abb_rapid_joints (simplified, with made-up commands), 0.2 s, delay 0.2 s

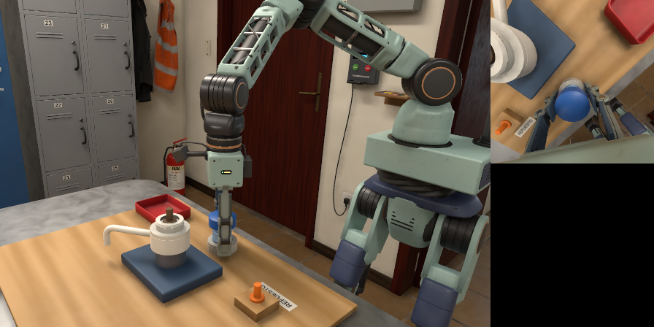R joints 49 60 52 92 -54 56 -124, 551 -137 38, 0 1 -100, -57 -82 -1, 58. Torso joints 417. Camera 978 363 408, -66 -69 -31, -73 68 4
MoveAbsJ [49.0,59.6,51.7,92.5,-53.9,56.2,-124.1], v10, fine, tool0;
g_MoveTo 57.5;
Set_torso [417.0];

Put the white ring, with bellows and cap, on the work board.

MoveAbsJ [49.2,59.6,51.7,92.5,-53.7,55.9,-124.0], v10, fine, tool0;
g_MoveTo 75.7;
